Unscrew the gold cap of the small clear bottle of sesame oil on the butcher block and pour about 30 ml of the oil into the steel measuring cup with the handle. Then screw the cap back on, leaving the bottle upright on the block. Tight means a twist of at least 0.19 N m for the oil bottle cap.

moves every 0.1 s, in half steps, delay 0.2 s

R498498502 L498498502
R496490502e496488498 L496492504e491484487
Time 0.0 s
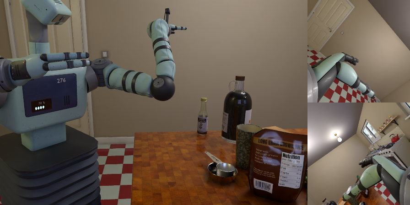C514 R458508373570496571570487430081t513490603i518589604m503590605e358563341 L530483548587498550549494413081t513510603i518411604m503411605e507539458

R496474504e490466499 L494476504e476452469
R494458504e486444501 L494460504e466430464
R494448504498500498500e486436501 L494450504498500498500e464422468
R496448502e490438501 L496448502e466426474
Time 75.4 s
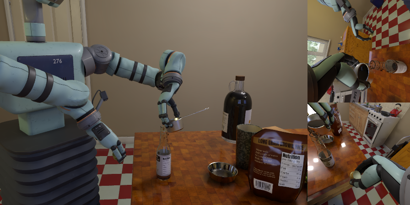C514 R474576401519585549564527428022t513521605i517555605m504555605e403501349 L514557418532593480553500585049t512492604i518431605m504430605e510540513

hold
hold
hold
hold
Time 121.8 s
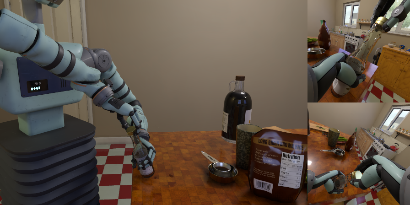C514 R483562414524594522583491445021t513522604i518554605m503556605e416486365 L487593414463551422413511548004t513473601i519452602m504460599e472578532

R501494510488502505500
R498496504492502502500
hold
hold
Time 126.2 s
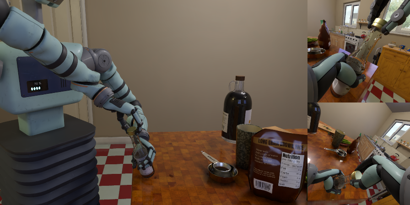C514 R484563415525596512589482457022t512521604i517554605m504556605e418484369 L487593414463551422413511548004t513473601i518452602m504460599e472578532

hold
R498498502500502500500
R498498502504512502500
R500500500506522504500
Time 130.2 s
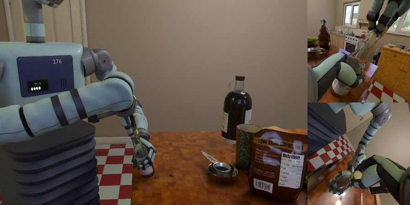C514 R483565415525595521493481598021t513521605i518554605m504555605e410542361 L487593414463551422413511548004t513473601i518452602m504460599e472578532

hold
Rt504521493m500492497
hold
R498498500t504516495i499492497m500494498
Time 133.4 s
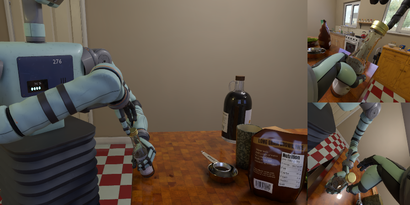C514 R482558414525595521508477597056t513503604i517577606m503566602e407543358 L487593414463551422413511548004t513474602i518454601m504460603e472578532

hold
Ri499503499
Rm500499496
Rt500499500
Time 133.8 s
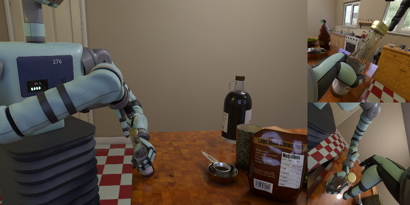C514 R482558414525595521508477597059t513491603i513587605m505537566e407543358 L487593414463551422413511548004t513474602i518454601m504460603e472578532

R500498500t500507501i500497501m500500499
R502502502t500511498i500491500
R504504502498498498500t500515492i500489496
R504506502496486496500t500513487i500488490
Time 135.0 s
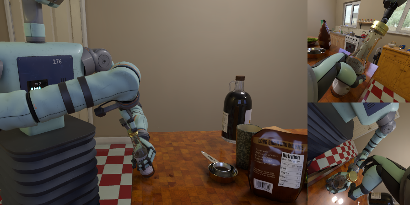C514 R483560415525595520466489593031t513510594i513570595m505537562e415532362 L487593414463551422413511548004t513474602i518454601m504460603e472578532

R498496500498492498500t500499498i500500497m499500500
Rt500502499i500498499
Rt500506498i500494497m500500498
R498502500t500501499i500497499m500500501 Li498516493m501508496
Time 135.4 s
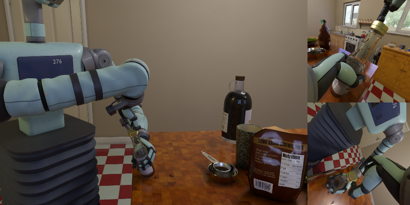C514 R483560415525595521448495585027t513512592i513567593m505537561e419527364 L487593414463551422413511548003t513474602i518455601m503460601e472578532

R502516504t500501499
R504526508
R504524506t501500500
R502516504
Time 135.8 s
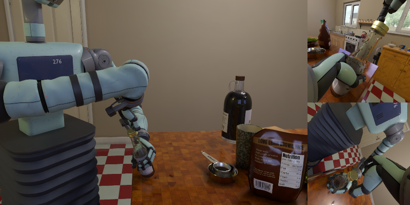C514 R483562415525595521449495586024t513514590i513564591m505537562e419528364 L487593414463551422413511548003t513474602i519455601m504460602e472578532

R500506500t500500501
hold
R498498500
hold
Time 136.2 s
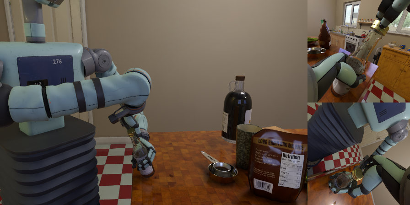C514 R484566416525595520449495586024t514514590i513565591m505537563e419530365 L487593414463551422413510548003t513474602i519455601m504460602e472578532

Rt500503499i500497500
Rt501505499i501495500
R500496500
Rt500503500i500495500
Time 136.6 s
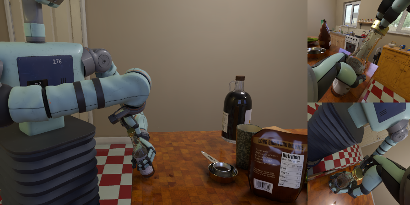C514 R484566416525595520449495586024t513514591i513564591m505537563e419530365 L487593414463551422413510548003t513474602i519455601m504460602e472578532

Ri500500501
Rt500501500i500501500
Rt501503500
Rt501504500
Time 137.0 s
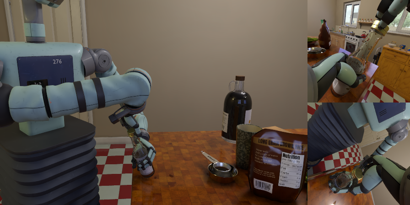C514 R484566416525595520449495586017t514519590i514560592m505537563e420530366 L487593414463551422413510548003t513474602i519455601m504460602e472578532

hold
Li498515494
Rt500506497i501492497m500500499
Rt501514494i503484493m500500497
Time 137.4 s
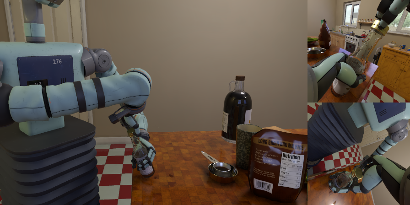C514 R484566416525595520449495586015t514522591i514561591m505537563e420530366 L487593414463551422413510548003t513474602i519455601m504460602e472578532

Rt502519491i504480490 Li500518492
Ri503482491m500500497
Rt502520491i502481491m500500497
hold
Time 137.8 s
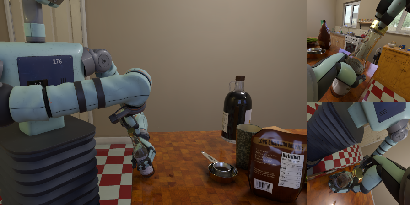C514 R484566416525595520449495586013t515522590i516559591m505537560e420530366 L487593414464552422413511548003t513474602i516454601m504461602e472578532

Rt503520490m500500497
hold
hold
Ri503480489m501500498 Lt504463481i499516493
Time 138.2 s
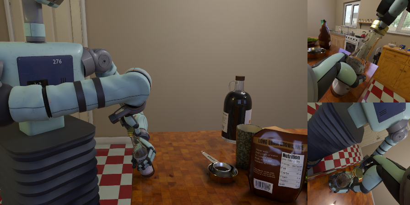C514 R484566416525595520449495586012t514523591i515559591m505537557e420530365 L487593414464551422413511548003t513474602i517455601m504461602e472578532

hold
hold
R498498500502502500500m500501498
R498498500504512502500
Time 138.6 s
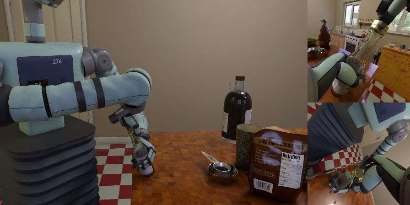C514 R484566416525595520449495586012t514523591i514559591m506537554e420530365 L487593414463551422413510548003t513474602i518455601m504461602e472578532

R498498498506522504500
R496498498508526505500e481530491
R496498498508526505500
R496498500508526505500
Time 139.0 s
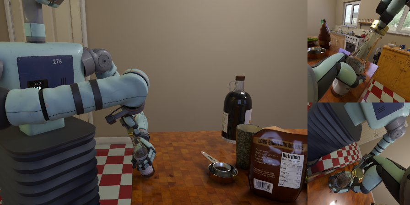C514 R484566416526594520456493590013t513523591i514559591m506538553e418532364 L487593414463551422413510548003t513474601i518455601m504461602e472578532

R496498500508528505500
R498498500508528505500
R498498500506526506500
R498498500504516504500
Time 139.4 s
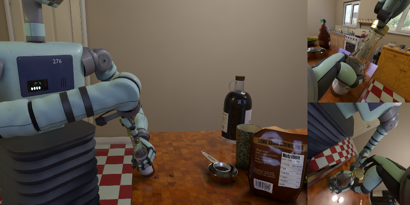C514 R484566415526594521476486596013t511523591i515559592m506538553e413538362 L487593414463551423413510548003t512474601i518455601m504461602e472578532

Rt508520490
hold
hold
R500498500504516504500
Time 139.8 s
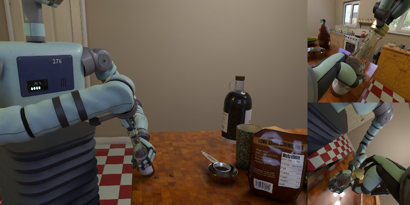C514 R483566415526594521487482598013t510523591i515559591m506538553e411541361 L487593414463551423413510549003t512474601i518455601m504461602e473578532

R500498500508530507500
R498498500506522506500
hold
hold
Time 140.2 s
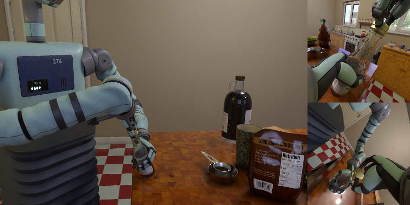C514 R484566416525594521498479598013t511523591i516559591m506538553e409544361 L487593414463551423413510549003t512474601i518455601m504461602e473578532

Rt509520489i502481490
Rt507516493i501485493
Rt502506498i500494498
Rt500499500i501500500
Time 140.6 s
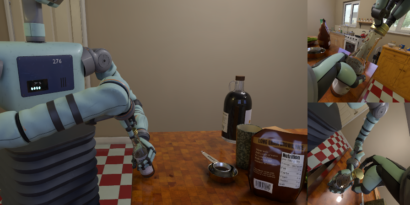C514 R484566416525594521501478598013t511523591i515559592m506538553e408544361 L487593414463551423413510549003t512474601i518455601m504461602e473578532

Ri501501500
Rt500498500i500502500
Rt500498500i500503500 Lt506463480m500507497
Rt500493500i499506500m500500501
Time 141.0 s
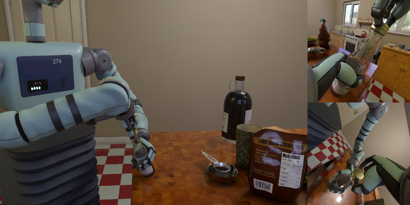C514 R484566416525594521501478598015t510521591i516560592m506538553e408544361 L487593414463551423413510548003t512474601i518455601m504461602e472578532

Rt500488501i498511502m500499505
Rt502486504i498511504m500498506 Lm501506497
Rm500499506
Ri499503502m500500505
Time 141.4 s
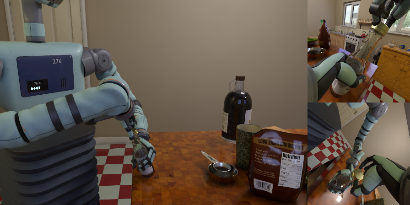C514 R484566415525594521502478597024t510515591i515566592m506537554e408544361 L487593414463551422413510548003t512473601i518455601m503460602e472578532

Rt501498501
Li499515493m500507496
hold
hold
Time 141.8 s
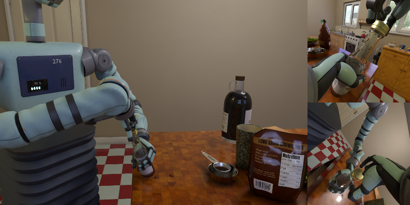C514 R484566416525594521502478598037t512505595i513574596m506536561e408544361 L487593414463551422413510548003t512473601i518455601m504460603e472578532

Rm500500501
R498494500
R496484496
R492474495
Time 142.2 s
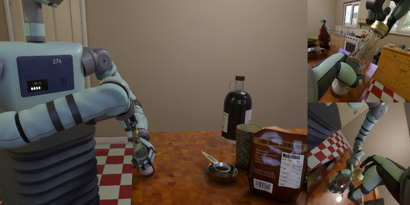C514 R484566415525594521502478598038t512505595i513574596m506536562e408544361 L487593414463551422413511548003t513473601i517455600m504460602e472578532

R490464493
R490458493
R490458493
R490460493
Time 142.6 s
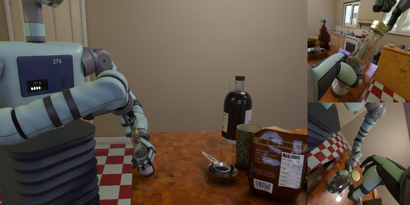C514 R482562414525594521502478598038t513505595i513574596m506536562e408542359 L487593414463551422413511548003t513473601i517455600m504460602e472578532

R490462493e500490494
R492468495
R496480496
hold
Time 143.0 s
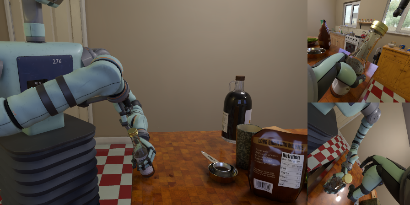C514 R480553413525594521502478598038t513505595i513574596m506536562e407539357 L487593414463551422413511548003t513473601i517455600m504460602e472578532

hold
hold
R492494495 L500502502498498504500
R483488487500500498500 L502502504496498506500
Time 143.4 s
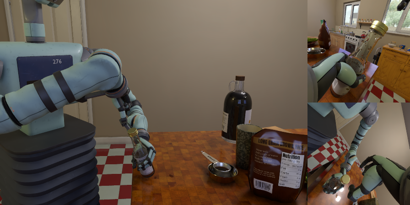C514 R480551412525594521502478598038t513505595i513574596m506536562e408538356 L487593414463551422413511548003t513473601i517455600m504460602e472578532

R466480474502500494500 L504502506491496509500
R452476463505500488500 L506500506487494513500
R443480461507500480500 L506500508487494515500
R442486462508500473500 L508500507485494517500
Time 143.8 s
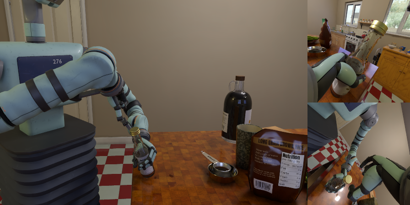C514 R477549409527594521501477597038t513505595i513574596m506536562e404538354 L488593414463547420412509547003t513473601i517455600m504460602e471578533

R442488462510500473500 L508500507485494517500
R446490463510500473500 L508500507485494515500
R454492471509498477500 L508500507485496515500
R462494476507498482500 L506502508487496513500t504463480i500515494m501506497
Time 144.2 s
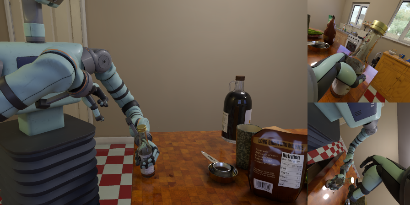C514 R463545399546584527497471596038t512505595i513574596m506536562e382546347 L490592416461533414409502542003t513473601i517455600m504460602e468579535

R475494484503500488500 L504502504491496509500
R485496491502500494500 L502500502494498504500m500508496
Lm499512492
L500502500498498502500
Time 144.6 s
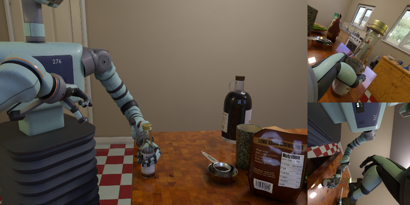C514 R457544395556577530493468594038t513505595i513574596m506536562e374550346 L491591417461524411408498540003t513473601i517455601m506460602e468579536

L500502500m500507496
R498496502500500498500 L500502502500500500500m500504499
hold
hold
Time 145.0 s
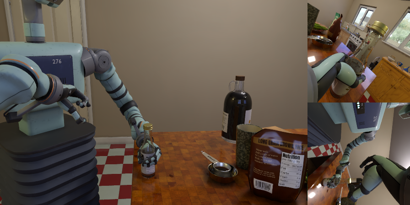C514 R456544394557576531492468594038t512505595i513574596m506536562e373550346 L492591417461522411408498539002t512473601i517455601m504462601e467579536

hold
Lm501505498
hold
R500498502
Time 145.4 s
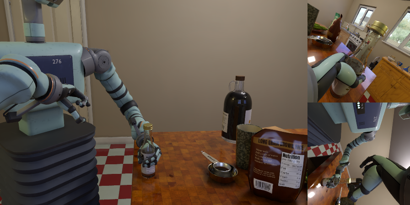C514 R456543395557576531492468594038t513505595i513574596m506536562e373550346 L492591417461522411408498539003t512473601i517455601m503460602e467579536

Lm501507496
hold
L498502500m500510494
Lm499512492
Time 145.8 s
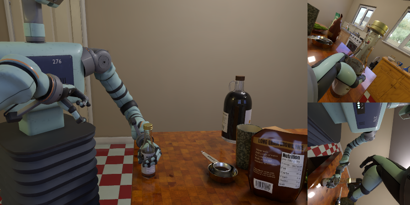C514 R456543395557576531492468594038t513505595i513574596m506536562e373550346 L492591417461522411408498539003t512473601i517455601m504460603e467579536

L500498502500500500500m499511493
L500498502m500507496
Lm500505498
R498498502
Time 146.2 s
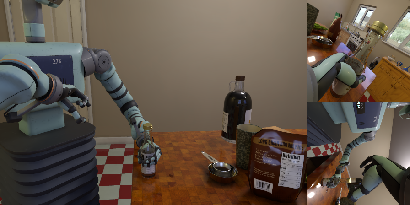C514 R456543395557576531492468594038t512505595i513574596m506536562e373550346 L492591417461523411408497539002t512473601i517455601m504462601e467579536

Lt503476490i500510496m500504498
Lt501496499i500502500m500502499
Lt501500500i500499500m501500499
Lt501500500i500498500m501499499
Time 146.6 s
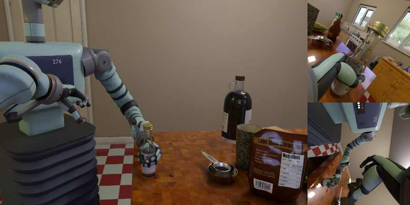C514 R456544395557576531492468594038t513505595i513574596m506536562e373550346 L492591417461522411408497539003t511474601i517455601m503460602e467579536

Lt500499500i500498500m500498500
Lt500499499i500498500m500498500
Lt500505501i500491502m500487502
Lt501514502i500479503m500476502
